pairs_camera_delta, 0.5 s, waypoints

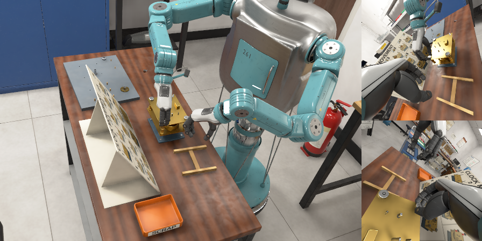R -62 -1 1347, -12 76 64, 1 65 -76, 8, tips 13 36 124, 25 58 125, 7 59 125. L 62 46 1229, -12 72 68, 92 35 -21, 33, tips 16 -23 124, 21 -71 126, 4 -71 126. Base. Camera 1892, 12 -72 -68

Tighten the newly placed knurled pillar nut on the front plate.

R: position x=+0 y=+0 z=+0 rotation rx=-4.4 ry=+26.3 rz=+24.9 grip=-8 thumb thumb_x=+6 thumb_y=+25 thumb_z=-10 index index_x=-3 index_y=-11 index_z=-4 middle middle_x=-1 middle_y=-13 middle_z=-6 | L: position x=+0 y=+0 z=+1 grip=+1 thumb thumb_x=+0 thumb_y=+1 thumb_z=+0 index index_x=+0 index_y=+0 index_z=+0 middle middle_x=+0 middle_y=+0 middle_z=+0 | base forward=+0 left=+0 turn_left=+0.0
